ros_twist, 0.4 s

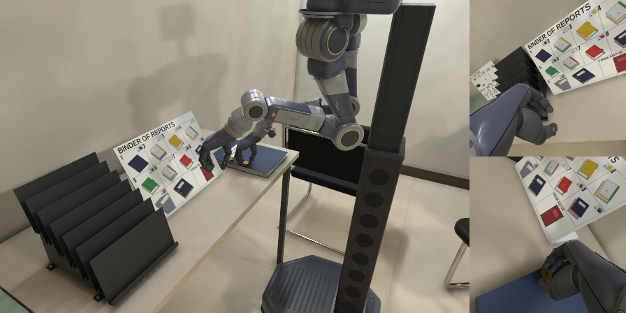R 412 -82 42, -1 -1 -100, 81 58 -1, 16, tips 15 32 124, 21 63 124, 4 64 125, -13 59 121, -28 62 110. L 343 302 240, 0 0 -100, -97 -26 0, 20, tips 15 -29 124, 21 -64 126, 4 -64 125, -12 -65 122, -28 -67 109. Base. Camera -96 1077 739, 39 -80 -47, -90 -44 -1

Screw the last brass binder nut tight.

right_twist: {linear: {x: 0.001, y: 0.002, z: 0.002}, angular: {x: 0.01, y: 0.02, z: -1.15}}
right_gripper: {position: 0.001}
right_thumb: {thumb_x: 0.000, thumb_y: 0.000, thumb_z: 0.000}
right_index: {index_x: 0.000, index_y: 0.000, index_z: 0.000}
right_middle: {middle_x: 0.000, middle_y: 0.000, middle_z: 0.000}
right_ring: {ring_x: 0.000, ring_y: 0.000, ring_z: 0.000}
right_little: {little_x: 0.000, little_y: 0.000, little_z: 0.000}
left_twist: {linear: {x: 0.001, y: 0.000, z: 0.000}, angular: {x: 0.00, y: 0.00, z: 0.00}}
left_gripper: {position: 0.019}
left_thumb: {thumb_x: 0.000, thumb_y: 0.000, thumb_z: 0.000}
left_index: {index_x: 0.000, index_y: 0.000, index_z: 0.000}
left_middle: {middle_x: 0.000, middle_y: 0.000, middle_z: 0.000}
left_ring: {ring_x: 0.000, ring_y: 0.000, ring_z: 0.000}
left_little: {little_x: 0.000, little_y: 0.000, little_z: 0.000}
cmd_vel: {linear: {x: 0.000, y: 0.000}, angular: {z: 0.000}}
